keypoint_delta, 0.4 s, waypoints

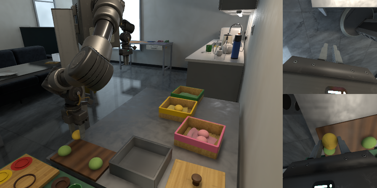R -293 473 689, 0 100 0, 89 0 -45, 48. L -128 326 1483, 0 100 0, -65 -1 -76, 16. Base. Camera 548, 0 38 93, 100 1 0

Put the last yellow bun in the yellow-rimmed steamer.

R575456483497501506505501501 L500500500 B500500500
